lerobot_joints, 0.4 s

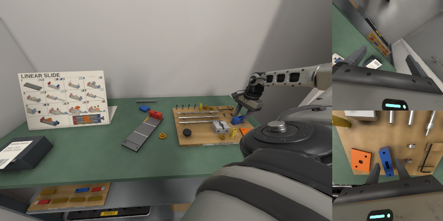R joints 51 114 -81 80 -68 67 -102, 171 -678 62, 0 1 -100, 90 -43 0, 44. L joints -35 134 53 96 125 -94 38, 420 261 301, 0 0 -100, 0 100 0, 110. Torso joints 436. Base. Head -43 36. Camera 104 -60 445, 59 -55 -59, -68 -73 0
{"right_j1.pos": 51.4, "right_j2.pos": 114.4, "right_j3.pos": -81.4, "right_j4.pos": 80.0, "right_j5.pos": -68.5, "right_j6.pos": 67.0, "right_j7.pos": -102.4, "right_grip.pos": 40, "left_j1.pos": -35.4, "left_j2.pos": 133.5, "left_j3.pos": 53.0, "left_j4.pos": 95.7, "left_j5.pos": 124.9, "left_j6.pos": -93.8, "left_j7.pos": 38.5, "left_grip.pos": 100, "t1.pos": 435.9, "forward.pos": 0.0, "left.pos": 0.0, "turn_left.pos": 0.0, "pan.pos": -42.9, "tilt.pos": 36.0}

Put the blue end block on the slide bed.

{"right_j1.pos": 51.1, "right_j2.pos": 113.4, "right_j3.pos": -83.4, "right_j4.pos": 79.9, "right_j5.pos": -68.4, "right_j6.pos": 64.5, "right_j7.pos": -102.4, "right_grip.pos": 40, "left_j1.pos": -35.4, "left_j2.pos": 133.5, "left_j3.pos": 53.0, "left_j4.pos": 95.7, "left_j5.pos": 124.9, "left_j6.pos": -93.8, "left_j7.pos": 38.5, "left_grip.pos": 100, "t1.pos": 436.0, "forward.pos": -0.1, "left.pos": 0.0, "turn_left.pos": 0.0, "pan.pos": -42.9, "tilt.pos": 36.0}
